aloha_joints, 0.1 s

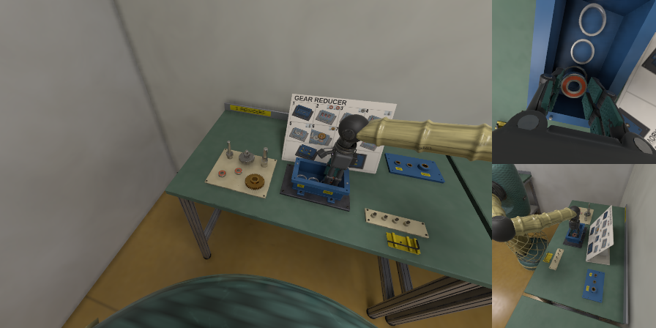R joints 105 45 63 109 94 72 -24, 705 -188 69, 0 -1 -100, 100 -8 0, 45. Torso joints 675. Base. Camera 129 18 667, 68 16 -72, 24 -97 0
[1.830, 0.788, 1.105, 1.909, 1.649, 1.254, -0.425, 0.40, 0.675, 0.000, 0.000, 0.000]

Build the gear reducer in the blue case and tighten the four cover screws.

[1.812, 0.783, 1.095, 1.906, 1.629, 1.233, -0.418, 0.31, 0.675, 0.000, 0.000, 0.000]
